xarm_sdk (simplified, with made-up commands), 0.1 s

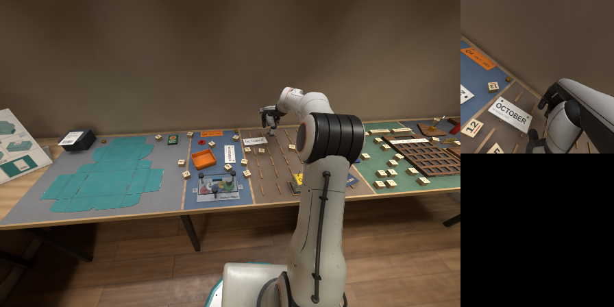R 817 -18 850, 0 1 -100, 98 18 0, 34, tips 22 28 162, 22 105 163, 9 62 105, -14 57 94, -30 55 84. Base. Camera 24 159 1433, 72 2 -70, 3 -100 0
arm.set_servo_cartesian([817.4, -17.8, 850.1, 179.8, -0.7, 100.3])
arm.set_gripper_position(214)
arm.move_thumb(21.6, 27.9, 161.5)
arm.move_index(21.9, 105.0, 163.0)
arm.move_middle(8.9, 61.9, 105.5)
arm.move_ring(-13.9, 57.2, 93.6)
arm.move_little(-29.9, 55.3, 84.4)
base.move(0.0, 0.0, 0.0)

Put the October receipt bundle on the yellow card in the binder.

arm.set_servo_cartesian([817.6, 0.2, 841.1, 179.8, -0.7, 100.3])
arm.set_gripper_position(212)
arm.move_thumb(21.5, 28.0, 161.4)
arm.move_index(21.6, 104.5, 163.1)
arm.move_middle(8.9, 61.9, 105.6)
arm.move_ring(-13.9, 57.3, 93.0)
arm.move_little(-30.3, 56.1, 83.8)
